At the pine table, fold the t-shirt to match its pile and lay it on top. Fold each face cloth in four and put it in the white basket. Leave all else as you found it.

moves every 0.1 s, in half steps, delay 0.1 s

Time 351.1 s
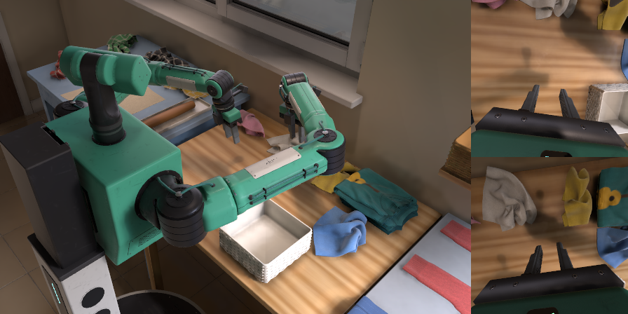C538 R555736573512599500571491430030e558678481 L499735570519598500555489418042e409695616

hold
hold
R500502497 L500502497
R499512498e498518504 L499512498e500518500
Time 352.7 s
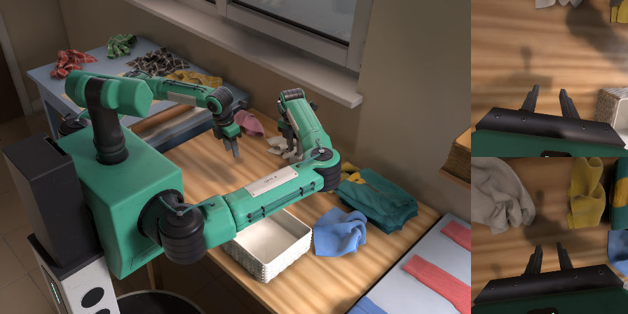C538 R555751573512599500571491430030e558693481 L499750570519598500555489418042e409709616

R514488460501516502500 L500494500503504500500
R522480435501526504500 L503488497504506502500
R525478420502530506500 L507486497504508502500
R527478413502532506500 L512488498504508502500
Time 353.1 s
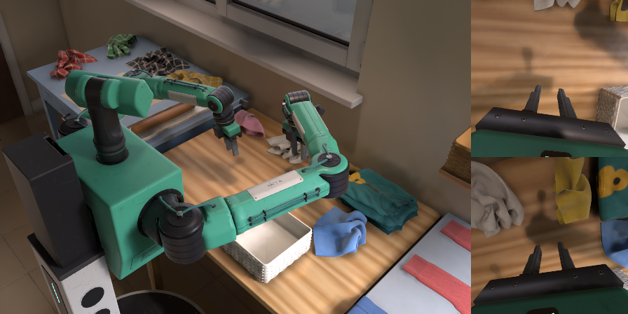C538 R558748564510599500561493421034e562692474 L499749570519598501553490416034e409709616

R527480413501534507500 L512488498507508502500
R524482416501536507500 L514490499507508502500
R523484417501536504500 L517490499506508501500
R518484418501534504500 L519492498504508502500
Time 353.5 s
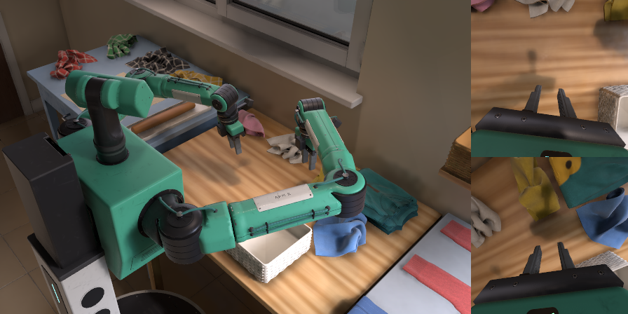C538 R564744546506600499540497408034e569691456 L502747570517598503548495412034e413707615

R517486419501534507500 L520492496505508503500
R515490421501534507500 L522494495505508503500
R512494423501534507500 L525496495506508501500
R508494424502534506500 L528498493504510499500
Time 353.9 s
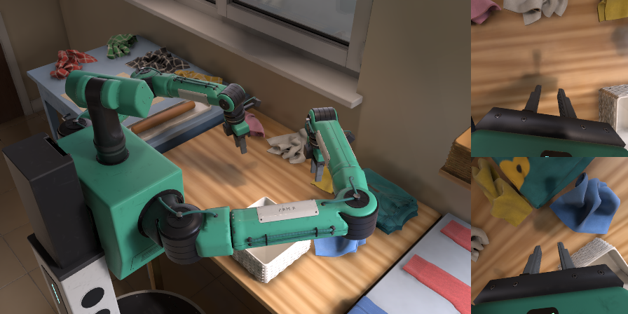C538 R568742530501600500516499401034e572692439 L507746570516599506543499410034e419705613

R507496422503536507500 L534498491502512496500
R504498417505538509500e497502410 L547498482501516494500
R505500414505536509500 L558498473502516493500
R502500411505536509500 L570500466502516493500
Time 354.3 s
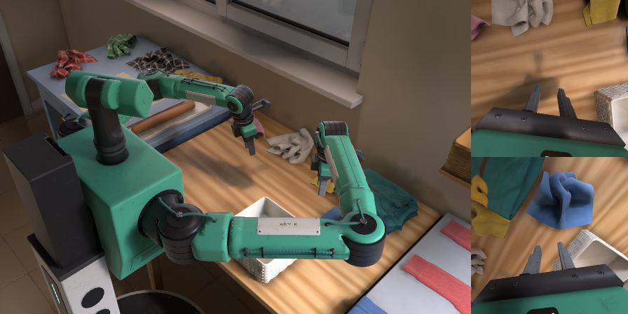C538 R569742513496600503489503401034e572693421 L516746567519598506533499406034e425705611

R499502413505536509500 L577500461502516493500
R497502417505538509500 L584500458502516493500e570498459
R497502423505536509500e475512415 L587500455502516493500e572496455
R496502431505536509500 L587500452502516493500e571496450
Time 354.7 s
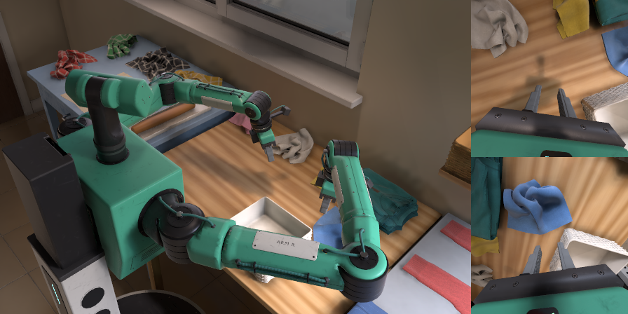C538 R570743495491599509463505407034e568694400 L533746559523597505522500402034e439705604

R495504440505538509500 L587504452501518494500e571504445
R494502458505538509500 L584498455502518493500e567498443
R492506471505534509500 L577500455501516492500e557502446
R492510484502524506500 L572504459499512493500e556502445
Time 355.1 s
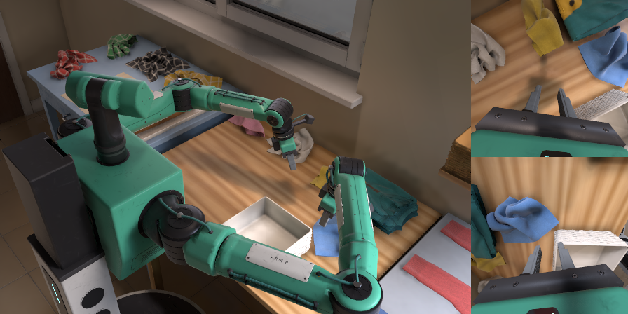C538 R569744484488598516439506421034e562697385 L552747549527596503510500400034e453704592

R494514492501512502500e495508491 L568512463498508494500
R495524497500506500500e497502497 L567522461496506495500
R496530498500504500500e499500496 L565526463496506495500
R493540498500504500500 L562538462498506494500
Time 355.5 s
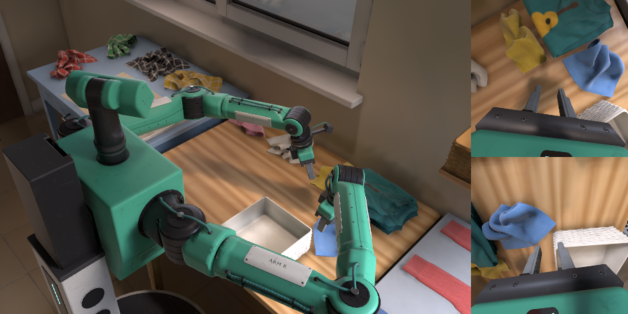C538 R568749482488598518432505427034e560698381 L566750540530595499503498400034e464705581

R493544498500506500500 L564542461498506494500
R495548497500506500500 L562548460496506495500
R496550498500504500500 L558548463496506495500
R497544500500504500500 L546542471
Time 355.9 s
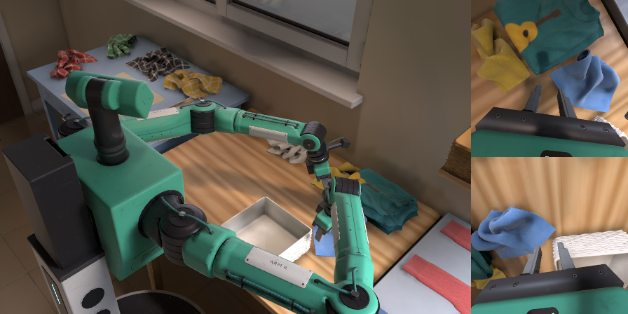C538 R568759481489598518429505430034e560700380 L580760532532595495499496400034e473710567

R497530500 L532530479499502496500
R497514500 L514514489
L503502497
hold
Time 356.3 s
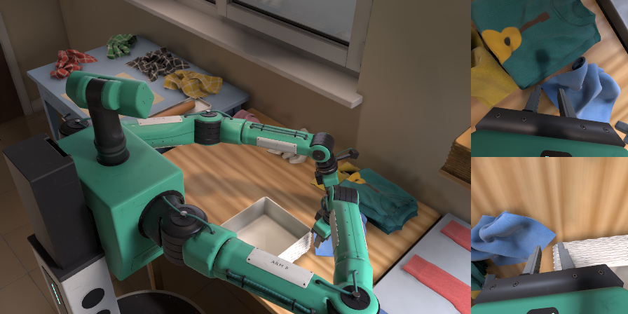C538 R568765481489598519428505431034e560702380 L586766528534594494497495400034e477713557

hold
R497498500
hold
R496498501 L496498501
R495498504 L494498502
hold
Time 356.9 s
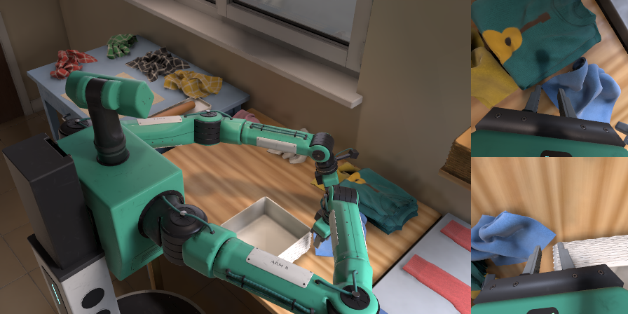C538 R567765482489598519428505431034e560702380 L586766528534594494497495400034e477713557

hold
hold
R499504498 L497502500
R497510500 L498510501
R498518501502502499500 L500518500
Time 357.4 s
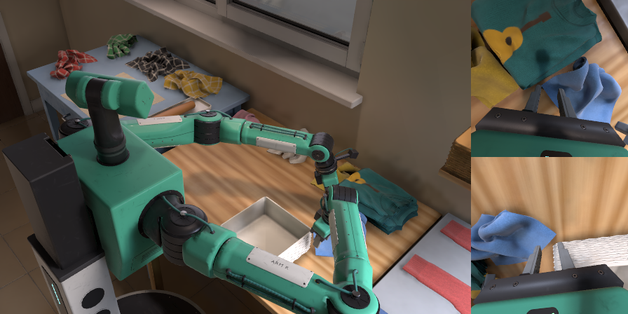C538 R567765482489598519428505431034e560702380 L586766529534594494497495400034e477714557

R498524501 L500524500
R497526500 L500526500497502500500
R497526500 L500526500
R498526501500500497500 L500526500
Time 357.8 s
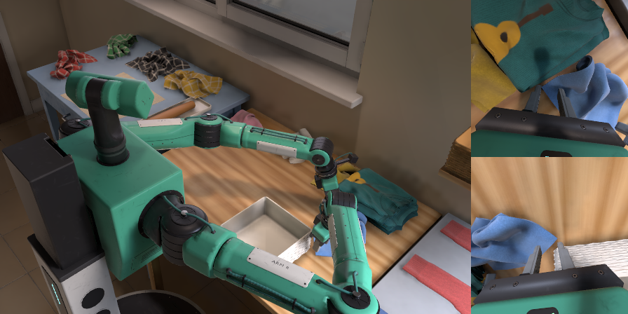C538 R567770482489598519427506432034e560703381 L587771529534594494496494400034e477716555

R498526501 L500528500
R498520501 L500520500
R498514501 L500514503
R498506501
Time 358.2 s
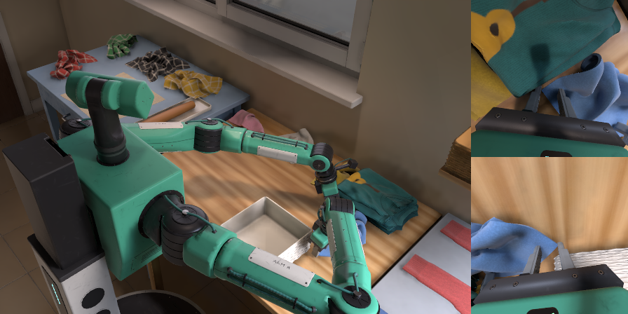C538 R568776482490598519427506432034e560704381 L587777529534594493496494400034e477719553

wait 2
L497500500
hold
L497502500
R497504500 L497504500
hold
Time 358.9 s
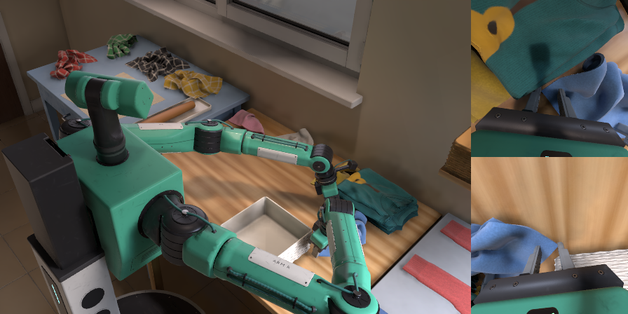C538 R568776482491598520427507432034e560705382 L587778529534594493496494400034e478720553

hold
R497504500500500500490 L497504500500500500490
R497504500500500500490 L496504501500500500490
R497504500500500500490 L497504503500500500490
R499504498500500500490 L497504503500500500490
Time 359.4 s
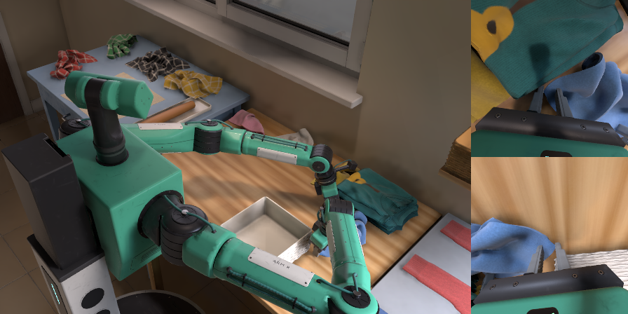C538 R568776482491598520427507432024e560705381 L587778529534594492496494400016e477720553

R499504498500500500490 L497504503500500500492
R499504498498500501493 L497504503501500502493
R499504498498500501493 L497504503501500502495
hold
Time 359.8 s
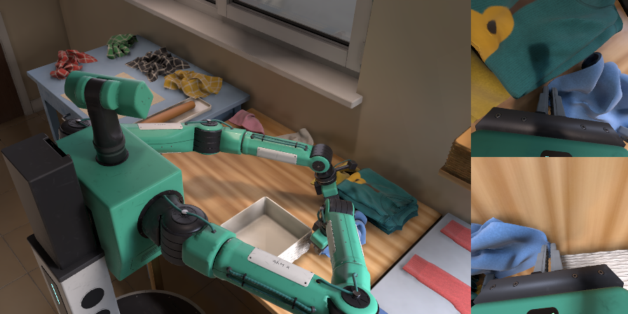C538 R568776482491598520427507432006e560705381 L587778529534594492496493400006e477720553

hold
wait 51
R497498500 L497498503
R497492500 L497490503
R498478501498500501500 L494478502503498500500e500486503
